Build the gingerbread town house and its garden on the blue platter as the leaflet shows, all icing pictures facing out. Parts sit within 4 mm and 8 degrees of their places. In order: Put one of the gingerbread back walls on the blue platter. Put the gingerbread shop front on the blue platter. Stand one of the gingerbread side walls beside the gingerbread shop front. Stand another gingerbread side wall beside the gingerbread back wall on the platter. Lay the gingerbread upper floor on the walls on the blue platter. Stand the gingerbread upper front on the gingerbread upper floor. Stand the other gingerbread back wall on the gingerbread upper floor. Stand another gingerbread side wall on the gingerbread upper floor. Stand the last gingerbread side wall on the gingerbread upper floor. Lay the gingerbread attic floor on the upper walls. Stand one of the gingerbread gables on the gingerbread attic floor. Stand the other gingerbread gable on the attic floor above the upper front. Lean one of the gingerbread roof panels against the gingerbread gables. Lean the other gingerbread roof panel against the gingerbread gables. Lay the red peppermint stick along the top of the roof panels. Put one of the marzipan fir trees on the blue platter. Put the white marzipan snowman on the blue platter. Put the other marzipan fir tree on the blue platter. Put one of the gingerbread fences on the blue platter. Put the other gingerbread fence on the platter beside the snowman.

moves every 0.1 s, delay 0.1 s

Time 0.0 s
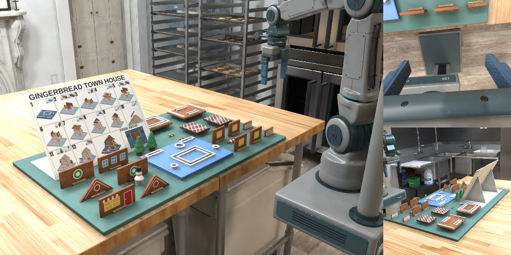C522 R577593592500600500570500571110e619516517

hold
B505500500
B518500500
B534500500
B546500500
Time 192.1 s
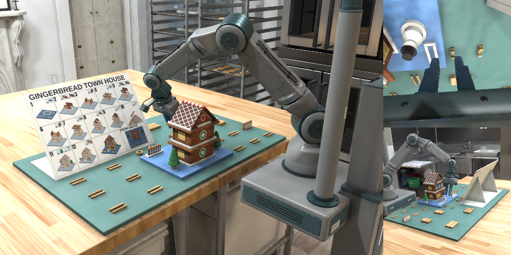C522 R490640601526593526428500569022e536540543

R546496542e516488515
R548496539e518488516
R550495537e520487516
R552495534e521488515
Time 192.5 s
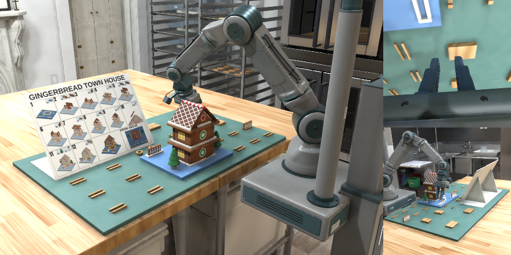C522 R510639619526593527428500569022e544535550

R555496530e522488514
R557496528e523488513
R559495525e525488512
R561496522e525489510
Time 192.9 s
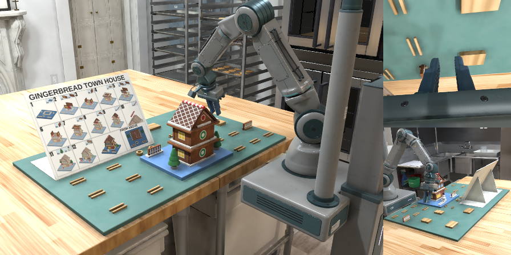C522 R533637632526593527428500569022e554529555

R560500518
R554506514
R541514509
R526520505
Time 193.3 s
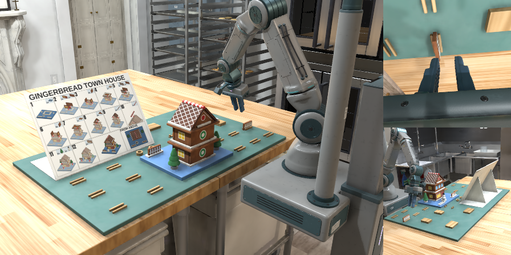C522 R558638639526593527428500569022e562527560

R512518502
R504512500
R501506499
R500503500
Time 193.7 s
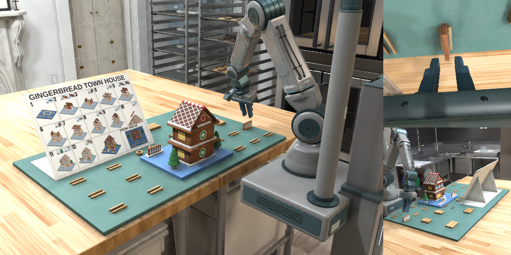C522 R563645640526593527428500569022e560529563

hold
hold
hold
R499504500
R499509500
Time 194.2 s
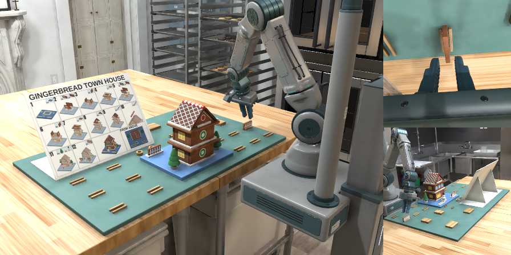C522 R563645640526593527428500569022e559529564

R500515500
R500518500
R500517500
R500513500
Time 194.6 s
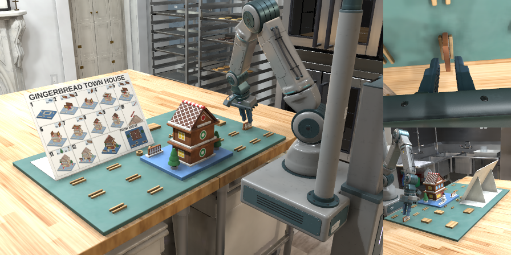C522 R562652640526593527428500569022e555532567

R500507500
R500503500
hold
hold
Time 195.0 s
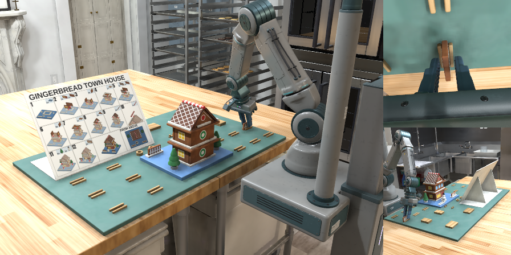C522 R562655640526593527428500569022e554533568

R500500500500500500486
hold
R500500500
hold
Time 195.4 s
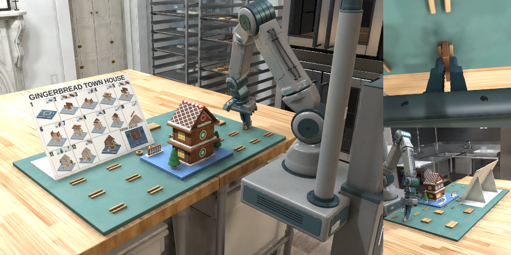C522 R562655640526593527428500569007e554533568

hold
hold
R500493500
R500486499500501500500
R497477497500506500500e505492486
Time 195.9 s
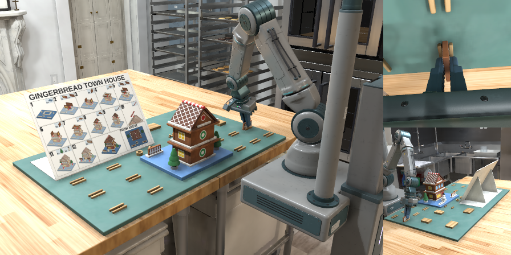C522 R562653640526593527428500569007e556532567

R492473494500513500500e502493483
R484478488500523500500e492499485
R479488483500533500500e481507490
R475496480500539500500e474514494
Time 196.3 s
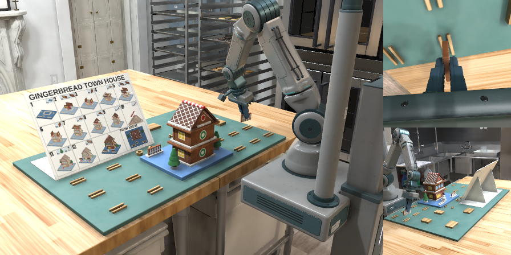C522 R556643635533593517455500589007e553531561

R472499478500542500500e472518497
R471500477499544500500e473518500
R470501477499544500500
R470501478499544500500
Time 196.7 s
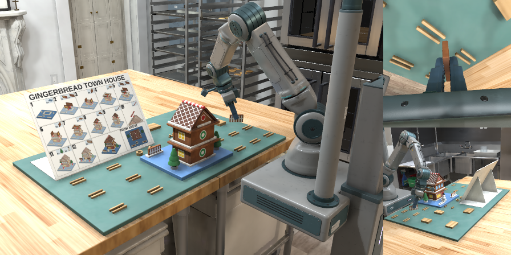C522 R546643627537593497509500600007e542538560

R469501478500544500500
R468500477500544500500e486513499
R468500478500544500500e488511498
R468500479500545500500e491507497
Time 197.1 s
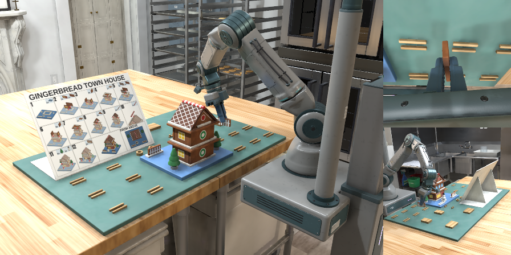C522 R532643617528593475568499573007e536544559

R467501479499545501500e494504495
R467501480499544501500e496502492
R467500480500544501500e498499488
R466500481500544500500
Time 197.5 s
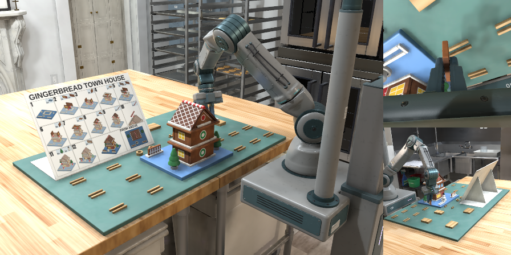C522 R518643608506593463599500516007e533545555

R466500482500544500500
R468500483500543500500
R471500484500540501500e501495476
R477502488500531501500
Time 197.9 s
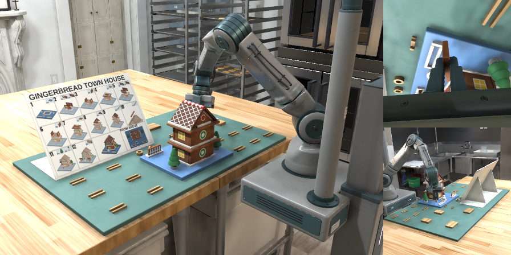C522 R503643600483593466588499453007e534543546

R484505492500521500500
R492507497500511500500
R498507499500504500500
R500505500
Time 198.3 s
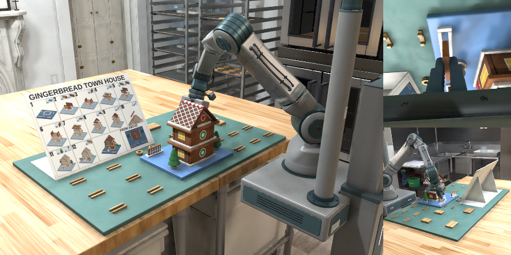C522 R497645597474593472573500431007e533543543

hold
R500501500
hold
hold
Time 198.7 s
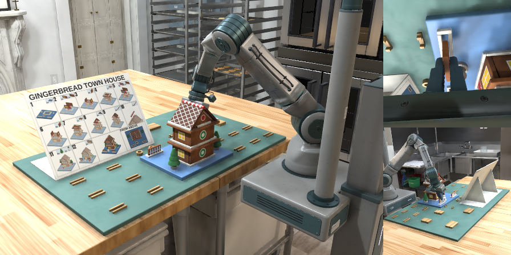C522 R497647597474593472572499431007e532544543

hold
R500502500
R500506500
R500507500
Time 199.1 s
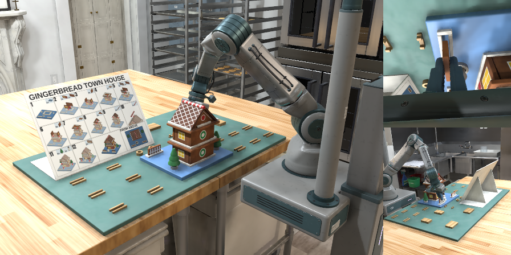C522 R497648597474593473572500431007e532544543

R500506500
R500507500
R500508500
hold
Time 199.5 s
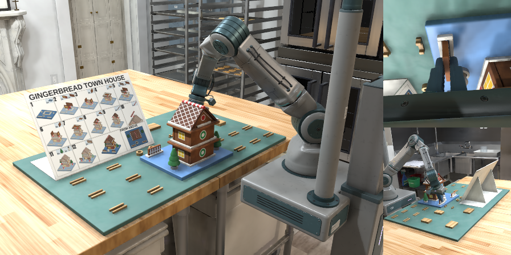C522 R497651597475593472573499431007e530546544

hold
hold
R500500500500501500511
hold
R500500500500500500500
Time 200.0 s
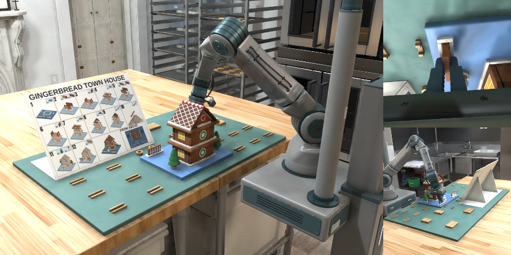C522 R497651597474593473572499431018e530546544

hold
hold
hold
R501494500
R501486501
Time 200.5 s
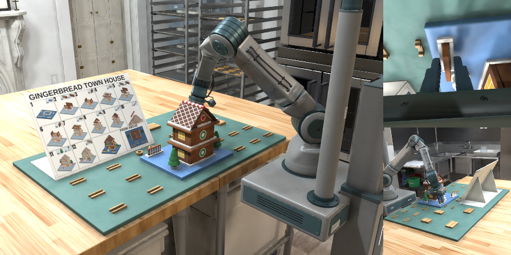C522 R497650597474593472572499431018e531545544

R503472501e512488493
R508460501e519482491
R519451502e529475491
R530449501500500500540e537471492
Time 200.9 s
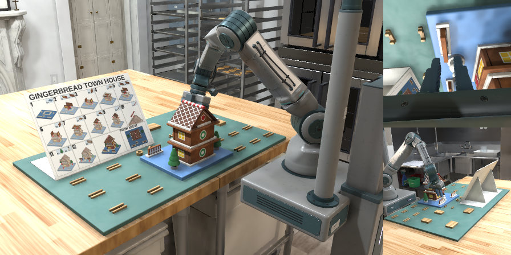C522 R501634598474593473572500431018e539537541

R538453494500500500540e545468489
R539460484500500500540e552468485
R532468474500500500540e556472483
R523474469499499499540e563475488
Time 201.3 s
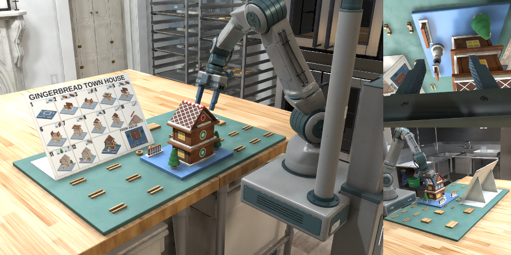C522 R517617592473593473572501430093e562524534

R514482472499499499517
R508489480
R503495488
hold
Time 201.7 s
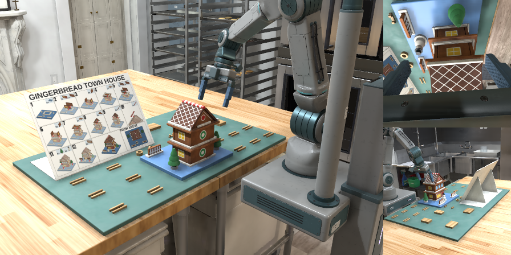C522 R521611583474593473572500431110e579518533

R500500499
hold
hold
R503494503
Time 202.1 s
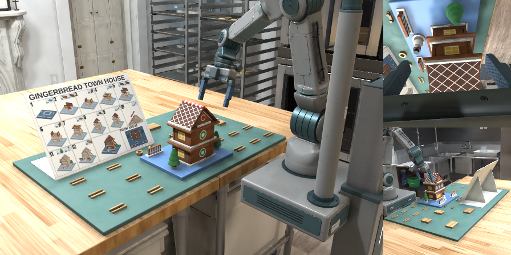C522 R521611583474593472572499431110e579518533

R507487508
R515478515
R522472523
R526475527e510498508
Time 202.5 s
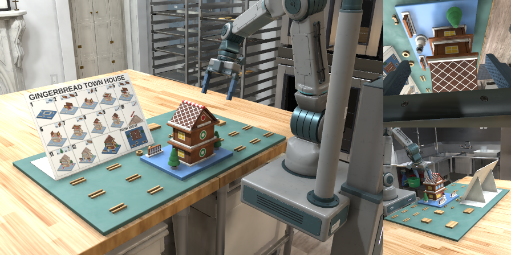C522 R527603589474593472572500431110e582518533

R527481528e513497514
R522488522e513498514
R514492514e509498510
R506496506e505499504
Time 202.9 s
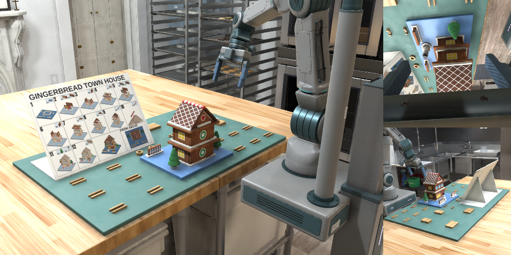C522 R536596599474593472572500431110e587517538

hold
hold
hold
hold
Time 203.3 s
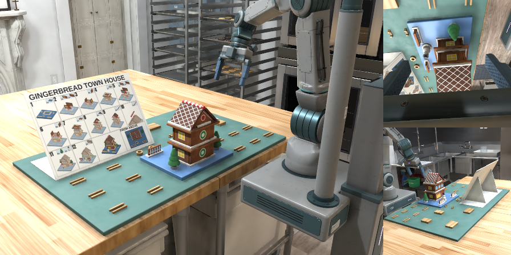C522 R536596599474593472572499431110e587517539

hold
hold
hold
hold
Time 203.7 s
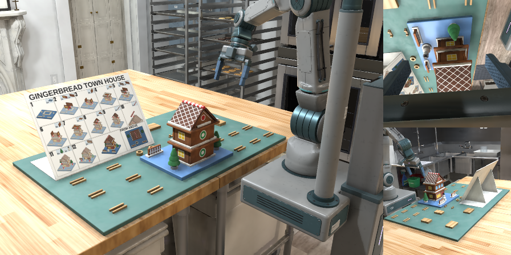C522 R536596599474593472572499431110e587517539

hold
hold
hold
hold
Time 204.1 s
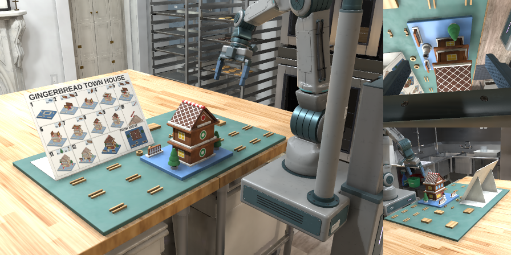C522 R536596599474593472572499431110e587517539

done
